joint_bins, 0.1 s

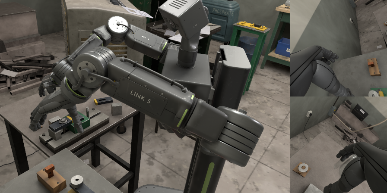R joints 112 3 -124 80 75 -70 114, 615 -6 917, 11 3 -99, 86 -51 8, 66, tips 12 0 104, 20 79 106, 6 79 105, -8 34 55, -18 32 50. L joints 47 127 -21 117 121 -69 10, 333 424 1153, 0 0 -100, -100 0 0, 81, tips 13 10 103, 18 -89 104, 3 -90 105, -11 -90 102, -24 -88 86. Torso joints 637. Base. Camera 83 873 1548, 10 -85 -52, -98 -17 8

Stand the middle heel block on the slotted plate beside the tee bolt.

125 134 132 134 119 134 118 210 128 128 128 128 128 128 128 128 128 128 128 128 128 128 128 128 128 128 128 128 128 128 255 128 128 128 128 128 128 128 128 128 128 128 128 128 128 128 128 128 128 128
